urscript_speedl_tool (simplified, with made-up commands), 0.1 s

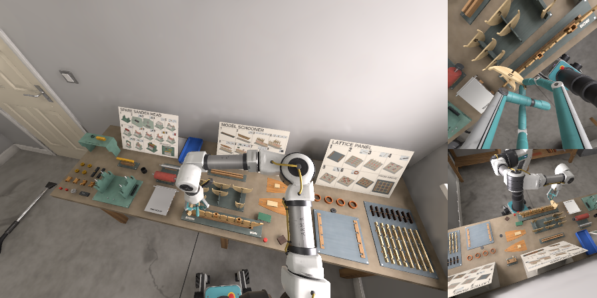R -123 852 327, 0 100 4, 11 4 -99, 32, tips 0 53 154, 6 3 198, -6 3 198. Camera 1034, 0 78 62, 100 0 0

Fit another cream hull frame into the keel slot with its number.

speedl(in_tool([-0.045, 0.037, 0.044, -0.01, 0.06, 0.74]), a=5)
rq_move(214)
set_thumb([0.000, 0.000, 0.000])
set_index([0.000, 0.000, 0.000])
set_middle([0.000, 0.000, 0.000])
